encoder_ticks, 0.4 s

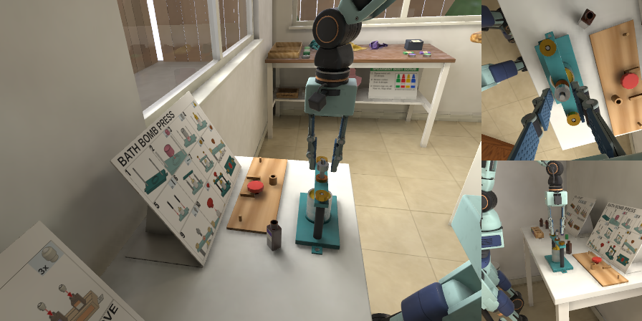R joints 16 9 -14 123 3 48 -119, 354 -182 179, 0 0 -100, 100 -6 0, 35. Torso joints 363. Base. Camera 387 431 533, 22 -83 -50, -97 -23 -5
2233,2152,1886,3449,2084,2596,694,35,363,0,0,2048

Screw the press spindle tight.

2290,2149,1949,3449,2067,2598,160,35,363,0,0,2048
